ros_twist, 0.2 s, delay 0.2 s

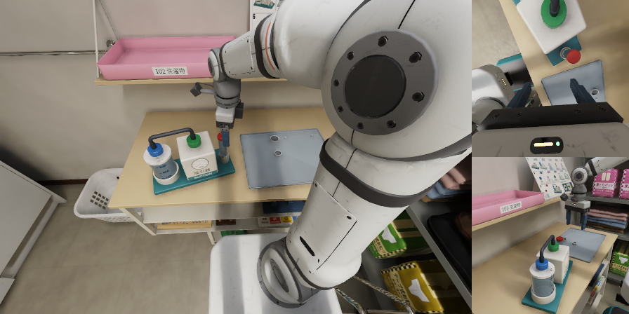R 432 150 1027, 1 1 -100, 98 -19 1, 80. Camera -2 146 1443, 62 -3 -78, -5 -100 0

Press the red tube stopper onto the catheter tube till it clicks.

twist: {linear: {x: -0.003, y: -0.003, z: -0.003}, angular: {x: 0.00, y: 0.00, z: 0.00}}
gripper: {position: 0.080}
